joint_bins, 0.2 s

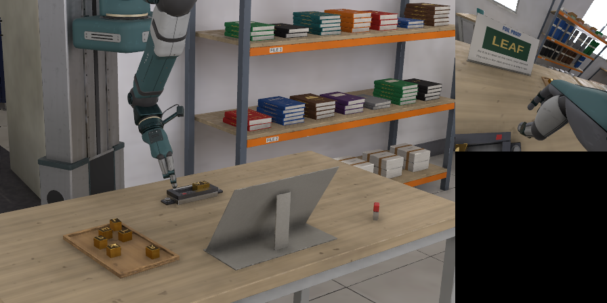R joints 38 87 137 -85 26, 286 -138 77, 27 13 -95, 53 -85 3, 18, tips 15 24 124, 15 70 126, 6 44 73. Torso joints 935. Base. Camera 1154 -1647 676, -41 87 -29, 90 43 2

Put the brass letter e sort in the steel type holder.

163 124 118 134 152 49 128 128 128 128 128 128 128 128 128 128 128 128 128
